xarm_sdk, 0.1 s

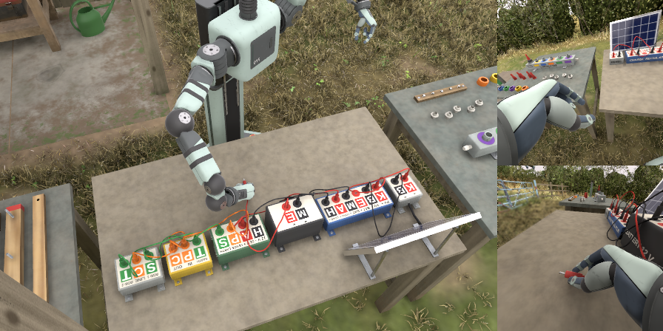R 378 -379 38, -49 51 -71, 72 70 1, 1, tips 11 29 105, 14 48 106, 5 37 53, -9 35 48. L 348 371 254, 6 -54 -84, -99 -12 0, 14, tips 13 -21 105, 12 -58 105, 6 -37 63, -8 -34 56. Base. Camera 907 -945 1238, -39 43 -81, 74 67 0
right.set_servo_cartesian([378.1, -379.2, 37.9, 179.2, -44.8, 134.6])
right.set_gripper_position(16)
right.move_thumb(11.3, 28.8, 104.7)
right.move_index(14.4, 48.5, 106.1)
right.move_middle(5.4, 37.3, 53.3)
right.move_ring(-8.8, 35.4, 48.1)
left.set_servo_cartesian([347.7, 371.0, 254.1, 179.8, -32.9, -83.1])
left.set_gripper_position(151)
left.move_thumb(12.6, -20.7, 104.8)
left.move_index(12.5, -58.3, 105.4)
left.move_middle(5.6, -36.9, 62.5)
left.move_ring(-8.4, -33.9, 55.7)
base.move(0.0, 0.0, 0.0)

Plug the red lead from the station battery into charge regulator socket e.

right.set_servo_cartesian([380.8, -380.7, 67.2, 179.0, -42.5, 135.4])
right.set_gripper_position(4)
right.move_thumb(14.2, 41.9, 100.6)
right.move_index(15.3, 34.4, 101.0)
right.move_middle(5.5, 37.4, 53.2)
right.move_ring(-8.7, 35.6, 47.8)
left.set_gripper_position(154)
left.move_thumb(12.7, -20.8, 104.8)
left.move_index(12.4, -58.7, 105.4)
left.move_middle(5.6, -36.5, 61.9)
left.move_ring(-8.4, -33.8, 55.4)
